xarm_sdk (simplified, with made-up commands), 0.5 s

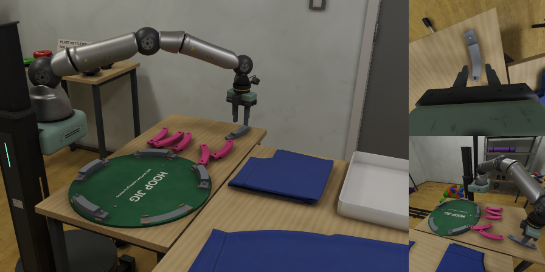R 416 -609 57, 0 0 -100, -24 -97 0, 40. Camera -1066 -1135 685, 83 38 -41, 42 -91 0
arm.set_servo_cartesian([415.9, -609.5, 56.8, -179.9, -0.1, -13.6])
arm.set_gripper_position(305)

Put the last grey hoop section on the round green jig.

arm.set_servo_cartesian([419.7, -609.6, 54.0, -179.9, 0.0, -14.0])
